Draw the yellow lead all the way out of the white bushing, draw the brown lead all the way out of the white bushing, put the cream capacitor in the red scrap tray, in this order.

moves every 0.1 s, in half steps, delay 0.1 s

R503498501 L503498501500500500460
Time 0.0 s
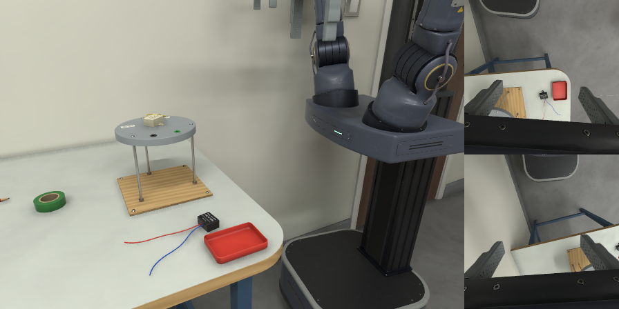C522 R524491504500600500528500404110e578443559 L536508405500600500529500404110e613448421

L489504506499500503460
L467512514499498503460
R501500502 L442522521498496505460
L420528526496494508460
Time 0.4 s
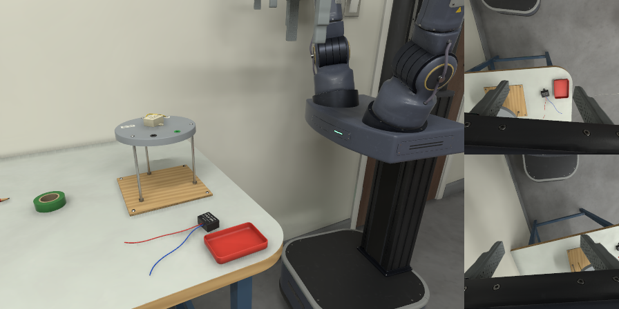C522 R524491503500600500528500404110e578443559 L532510407499600500529500404086e611448421

L409532530497492510460
L404534534497492510466
L405534532495492510500
L401536533495492510500
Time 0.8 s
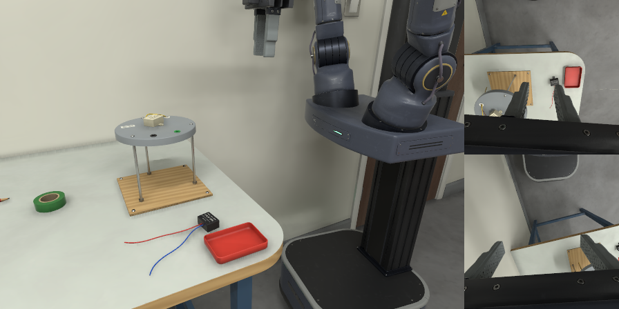C522 R524491504500600500528500404110e578443559 L513517412493600497535500406030e597451421

L401536533495492510500
L401536533495492510500
L403534532495494510500
L401536531495494510500
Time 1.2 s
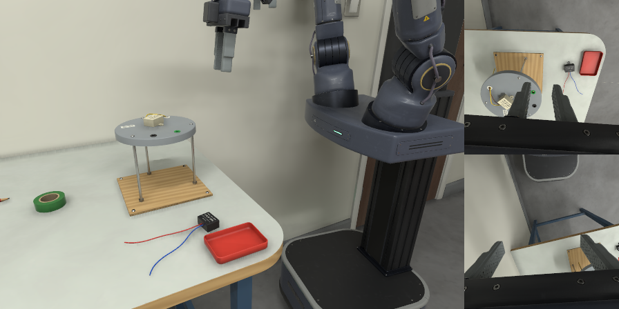C522 R524491504500600500528500404110e578443559 L492525419488599493540499408030e580456423

L401536531496492512500
L401536533496492512500
L407532531497492510500
L416528528497494510500
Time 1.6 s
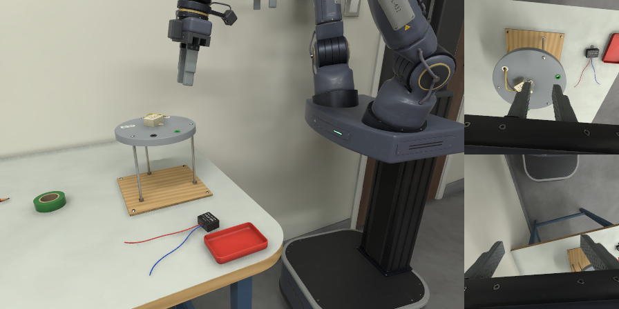C522 R524491504500600500528500404110e578443559 L471533426481598490545499410030e563466430

L433524520496496508500
L452516515498496505500
L473508508499498504500
hold
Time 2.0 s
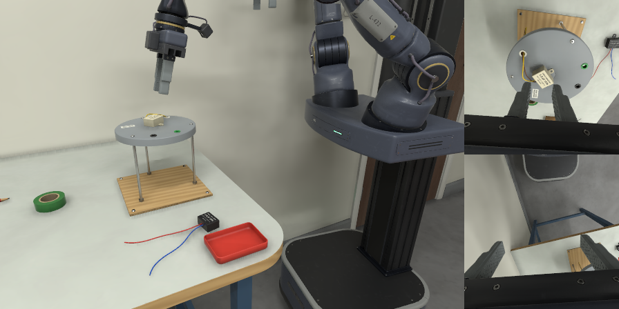C522 R523491504500600500528500404110e578443559 L458537430478597488548500412030e550478436

L500498500499500503500
hold
L503498501500500500478
L501508508501498497500
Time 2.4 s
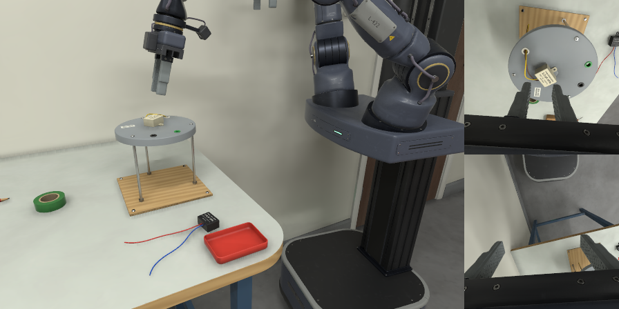C522 R524491504500600500528500404110e578443559 L457538430477597487548500412030e550479437

L500528523504498494500
L498544535506496492500
L497548539505496490500
L498544530504496492500
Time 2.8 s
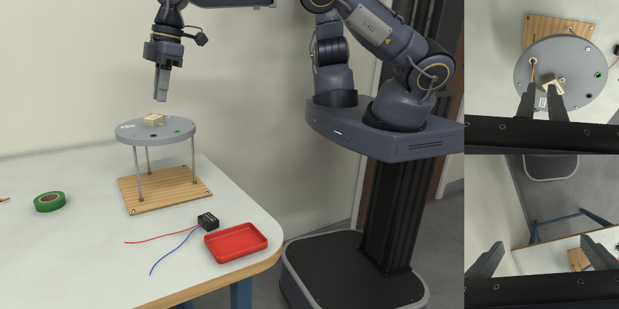C522 R523491504500600500528500404110e578443559 L457544435482598490550500413009e547483438

L497538516503498497500
L499522504
L502510499
L502500499500500500500
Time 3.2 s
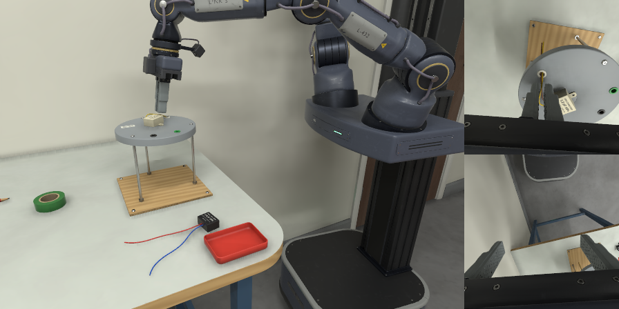C522 R523491504500600500528500404110e578443559 L456551438485598491551500414007e544488440

L502498499
hold
hold
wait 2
L506496500
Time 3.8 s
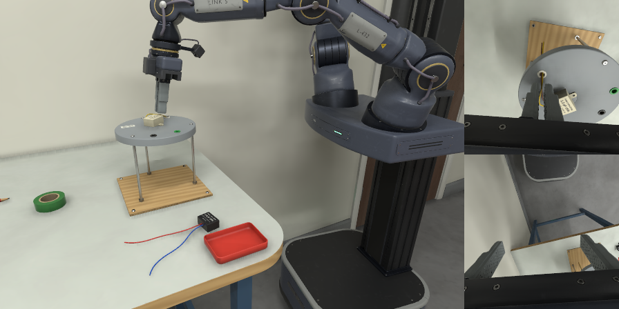C522 R524491504500600500528500404110e578443559 L456551438485598491551500414007e543488441

hold
hold
hold
L500506500
L498514501
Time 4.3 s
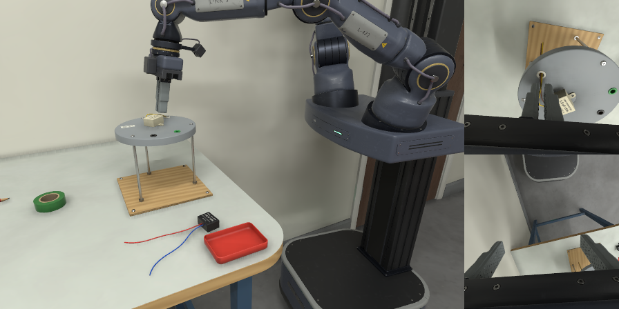C522 R524491504500600500528500404110e578443559 L456551438485598491551500414007e544488440

hold
hold
L502498499
hold
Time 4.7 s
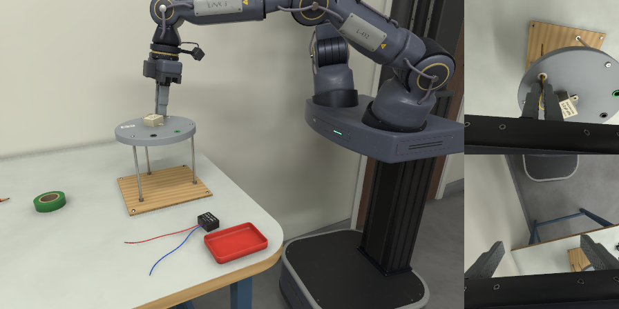C522 R523491504500600500528500404110e578443559 L456553438485598491551500414007e543489440

L502500499500500500493
hold
hold
hold
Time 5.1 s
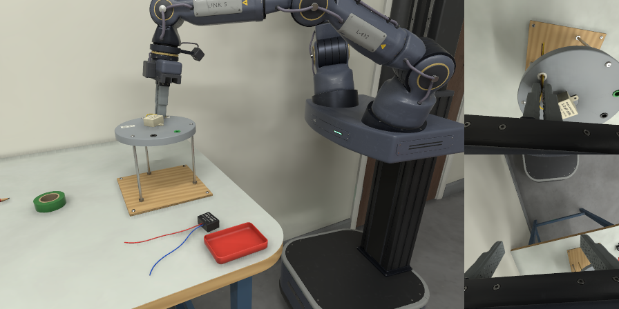C522 R524491504500600500528500404110e578443559 L456553438485598491551500414001e543489440

hold
hold
L494490500500486506500
L484482502503474514500
L477480502502466518500
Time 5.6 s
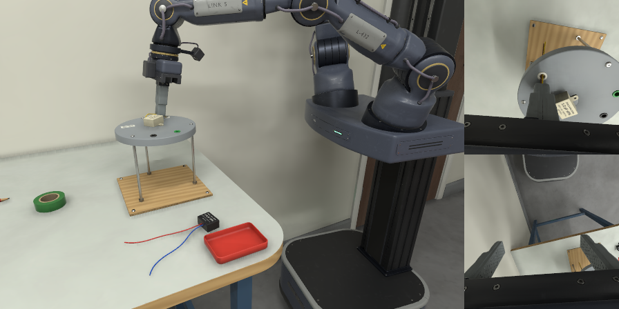C522 R524491504500600500528500404110e578443559 L455552438484598491554501416000e543489441

L477482500502466518500
L477486500502466516500
L478488497502464518500
L478492497502464518500
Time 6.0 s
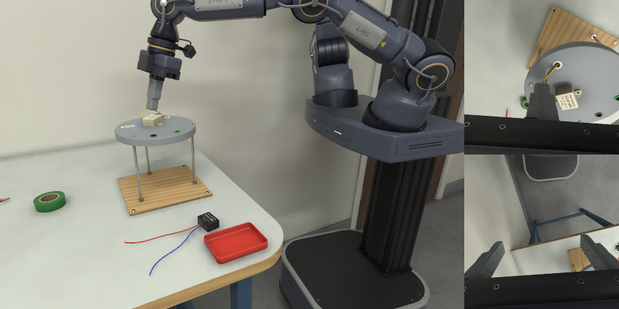C522 R524491504500600500528500404110e578443559 L450549438475596487572510431000e543488443

L479492495502464518500
L479498495502466518500
L478500493502466518500
L478502491502466518500
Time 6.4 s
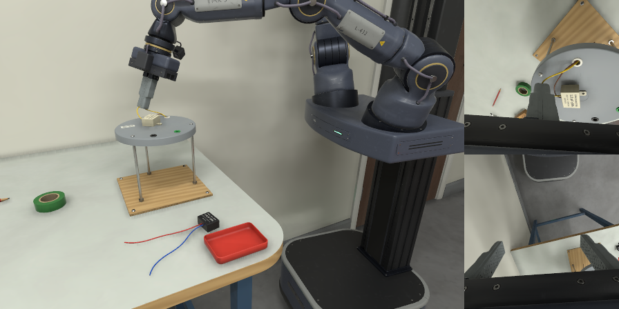C522 R524491504500600500528500404110e578443559 L445548437467592481585521452000e543488445

L478504491502464518500
L480504492502468516500
L485504493503474514500
L492502494501484508500
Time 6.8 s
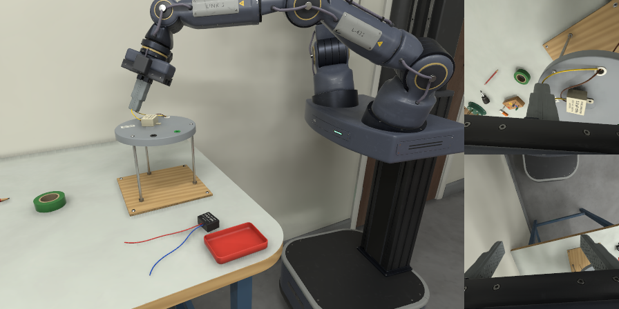C522 R523491504500600500528500404110e578443559 L440549435462589474591532475000e541491449

hold
hold
hold
L502498499500500500510
L502500499500500500509
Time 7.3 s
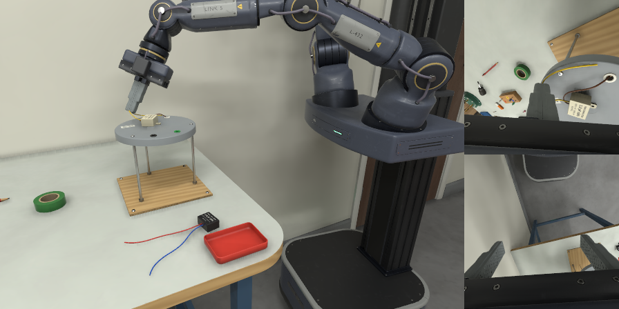C522 R524491504500600500528500404110e578443559 L439549435460587471592535481000e540493450

hold
hold
hold
hold
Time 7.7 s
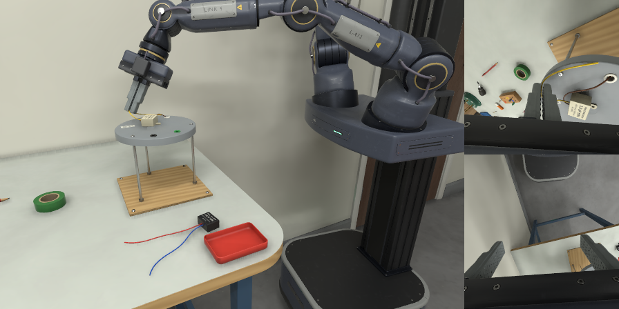C522 R523491504500600500528500404110e578443559 L439550435461587471592535481008e540493450

hold
hold
hold
L504490501498508501539
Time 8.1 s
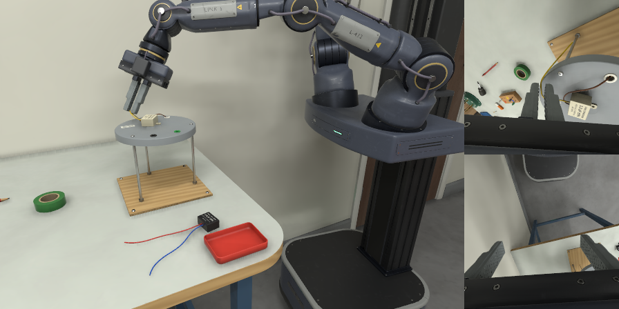C522 R524491504500600500528500404110e578443559 L439550435461587471592535481008e540493450

L509482501496518499500
L513476500493528498500
L515476499490532497500
L516480496489534498500
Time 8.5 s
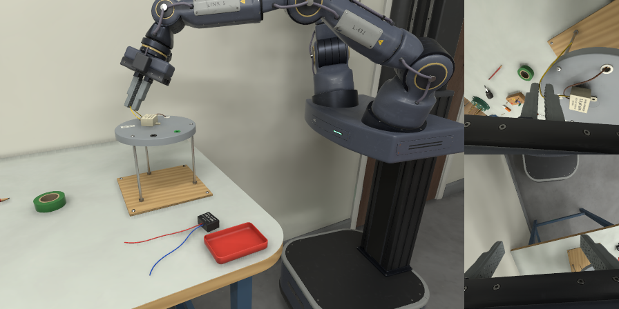C522 R524491504500600500528500404110e578443559 L440547435458587474589534470015e543488448

L517486494489536498500
L518494491490536497500
L518498491490536497500
L518500491490536497500
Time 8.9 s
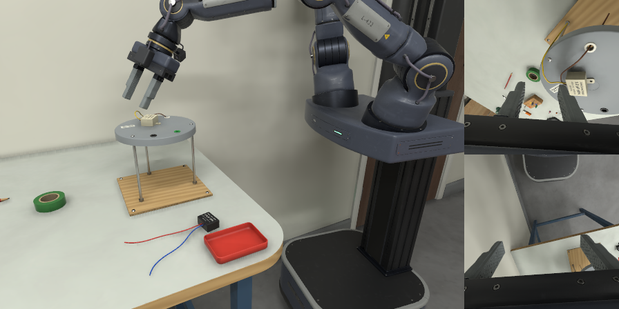C522 R524491504500600500528500404110e578443559 L442544434453586478579529446047e547480444

L520498491489536498500
L522500490489536498500
L520500491489536498500e516488462
L520500491490534495500
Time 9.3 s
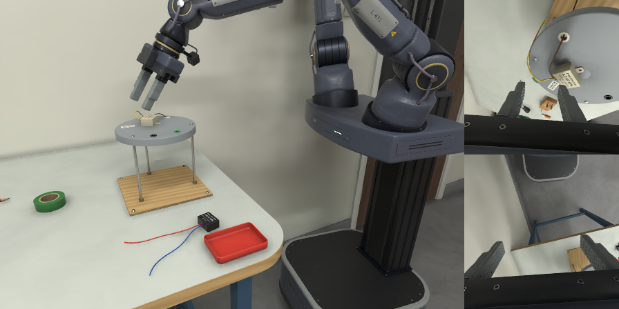C522 R524491504500600500528500404110e578443559 L446544432450585484562523425047e552475438

L519500489490534495500
L520500491490536497500
L520500491489536498500
L520500491489536498500
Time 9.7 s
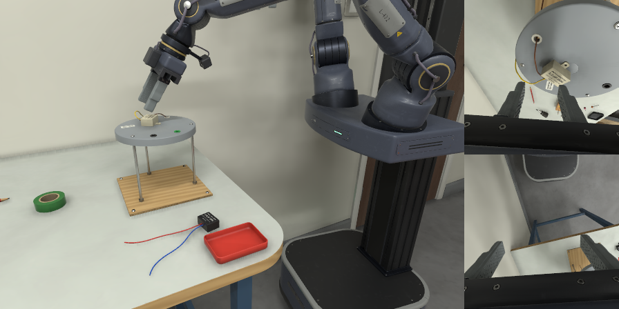C522 R523491504500600500528500404110e578443559 L450545430449585491542515410047e556474430

L520500491489536498500
L521500493490536497500
L521500493490536497500
L521500493490532497500
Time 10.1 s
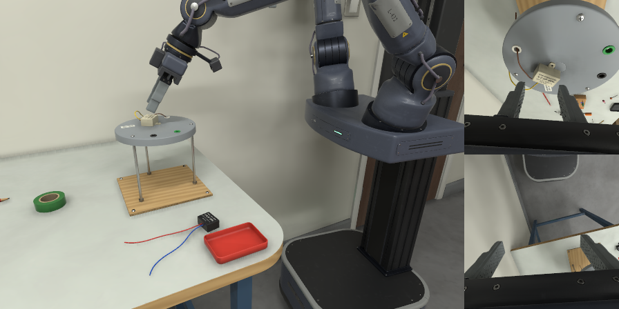C522 R524491504500600500528500404110e578443559 L453545428448586497517507402047e559473424

L518500491490528497500
L513500495493522498500
L509500497496514499500
hold
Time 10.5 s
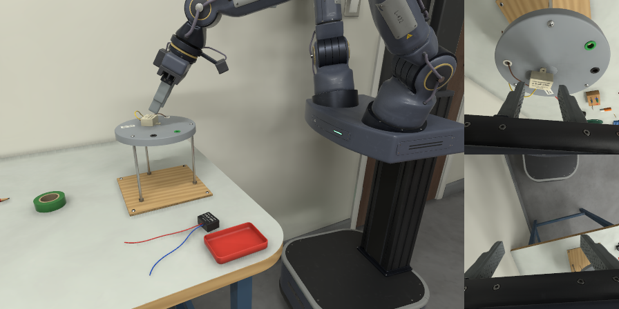C522 R524491504500600500528500404110e578443559 L457545426450586502497500400047e561473419

L503498501500502500500
hold
hold
L494512500500504500500
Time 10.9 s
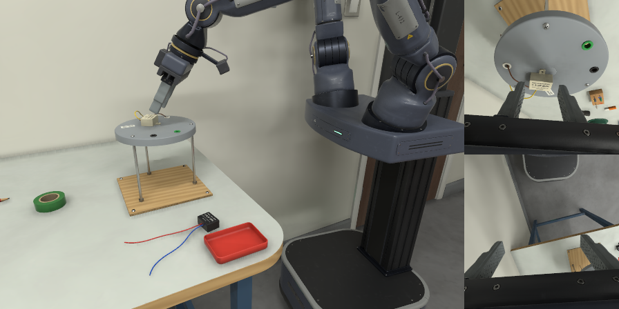C522 R524491504500600500528500404110e578443559 L457546426450587503494500400047e562473418

L486526503500506500500
L484534502500506500500
L486530503500506500500
L492516503
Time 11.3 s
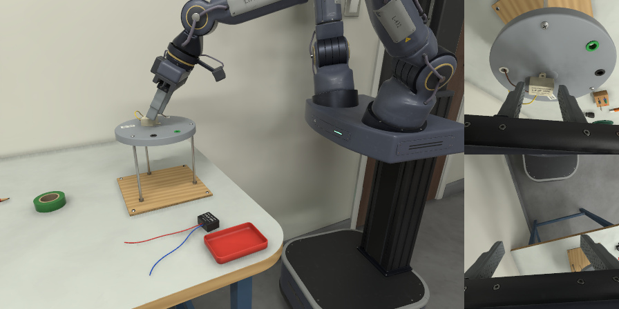C522 R523491504500600500528500404110e578443559 L454550426450587505491500400047e559477417

hold
hold
hold
L502498499500500500484
hold
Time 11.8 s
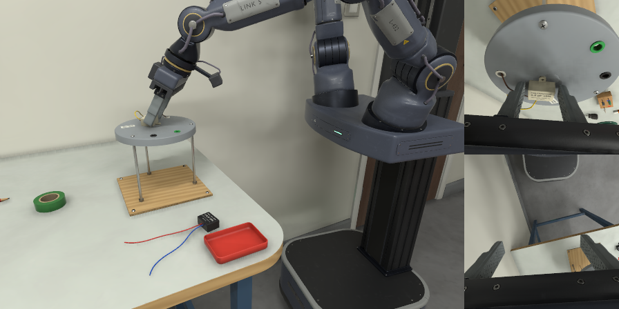C522 R524491504500600500528500404110e578443559 L453552426450587505489500401047e557478417

hold
hold
hold
hold
hold
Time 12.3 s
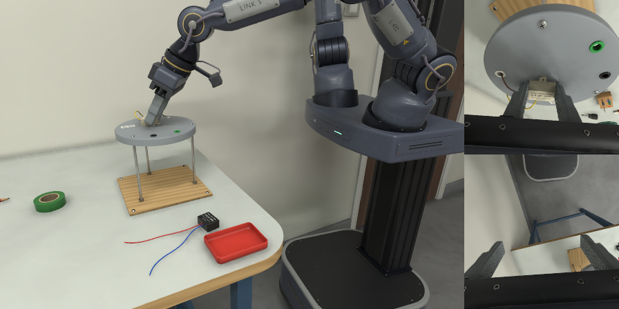C522 R524491504500600500528500404110e578443559 L453552426451587506489500401037e557479417

L503498501500500500492
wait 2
L500478500
L499456496
L498438494
L501434491
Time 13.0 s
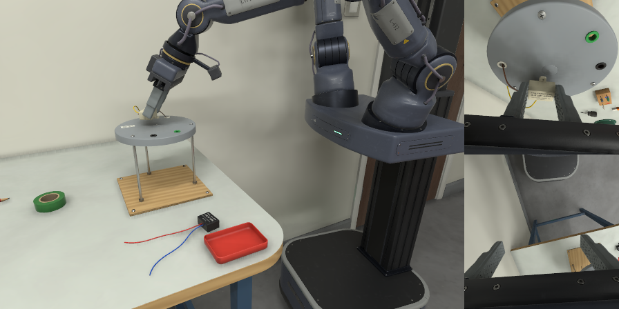C522 R524491504500600500528500404110e578443559 L453547426451587506489500401037e558478417

L505430490
L508432487
L509444488
L507458491
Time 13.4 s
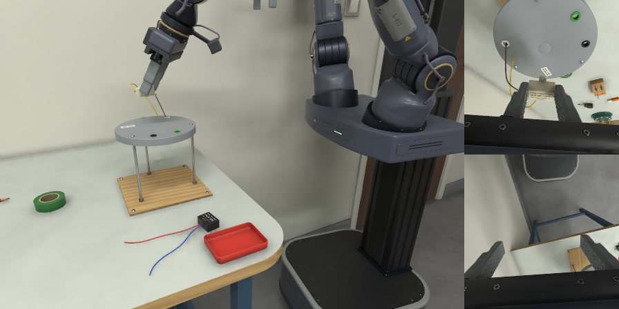C522 R524491504500600500528500404110e578443559 L454533423450587506489500401037e561474418

L505476496
hold
hold
hold
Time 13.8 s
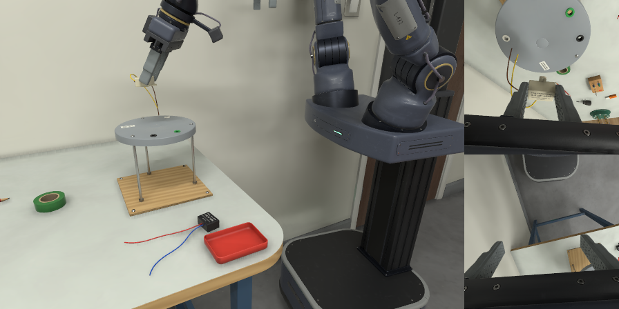C522 R524491504500600500528500404110e578443559 L454529422451587506489500401037e562473418

hold
hold
hold
L519496482501506502500
L538494463501514502500
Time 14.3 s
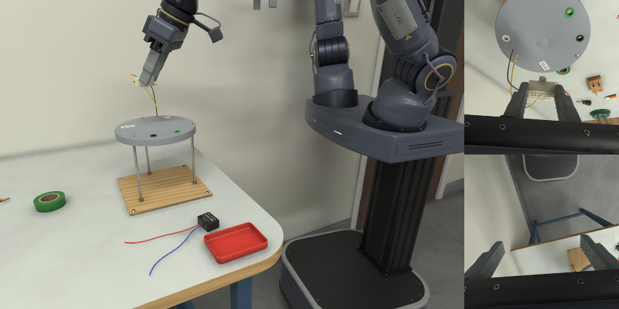C522 R524491504500600500528500404110e578443559 L454529422451587506489500401037e562473418

L559492440500520500500
L571492432499524498500
L581494422500528500500e564496437
L582500422500530500500e563504437
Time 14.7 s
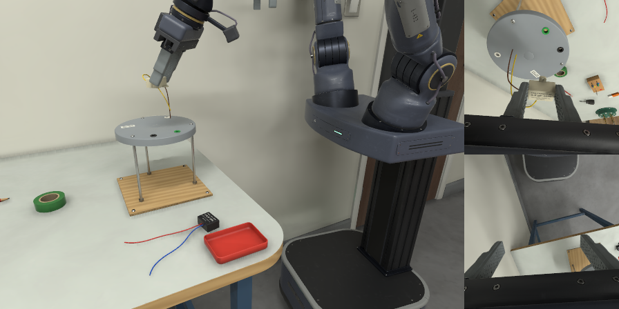C522 R524491504500600500528500404110e578443559 L464528412451587512476500403037e571470409

L581516422500530500500
L574532429500530500500
L569550433500530500500
L564564437499528498500
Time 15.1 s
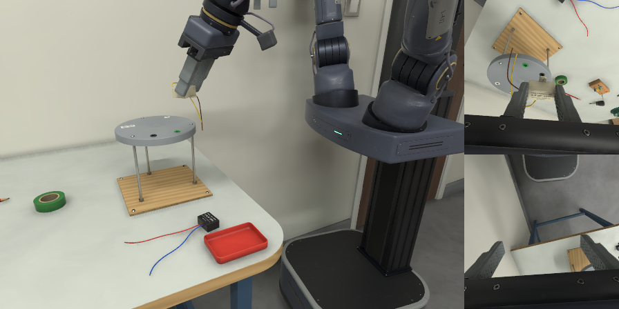C522 R524491504500600500528500404110e578443559 L481531396454586522456499410037e584471397

L559574445499528498500
L558582447500528500500
L558584447500528500500
L556582448500526500500
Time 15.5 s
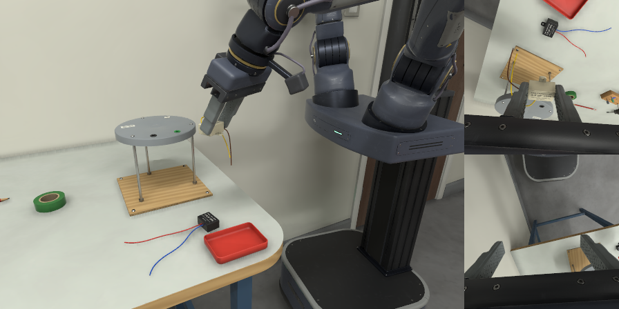C522 R524491503500600500528500404110e578443559 L493546383460586530439500421037e590479388

L553576451500526500500
L547568458500524500500
L537552468499518498500
L526536478499512498500
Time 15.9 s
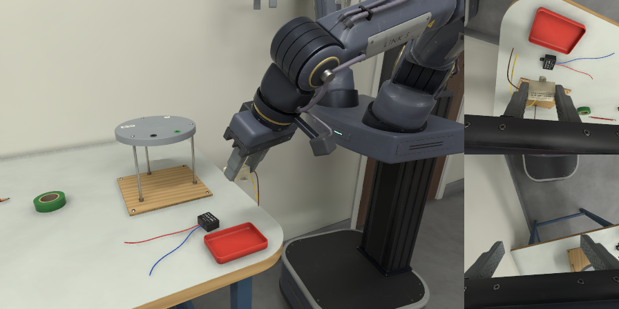C522 R524491503500600500528500404110e578443559 L504563373466586538425500434037e592489380

L513516489
L506504498
hold
hold
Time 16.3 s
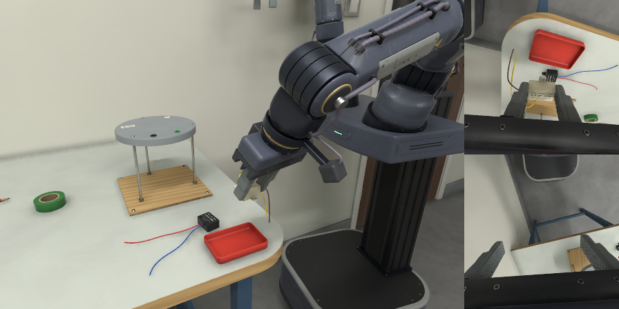C522 R524491503500600500528500404110e578443559 L507568369469587539422500438037e592492379

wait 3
L499496504
hold
hold
L501498502
